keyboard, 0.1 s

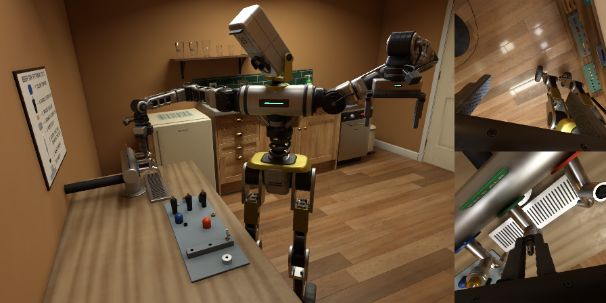R -413 434 1285, 0 100 0, 6 0 100, 14. L 453 218 783, 0 100 0, -94 0 33, 110. Base. Camera 641, -2 34 94, 100 5 0

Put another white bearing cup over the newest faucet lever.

R> z11
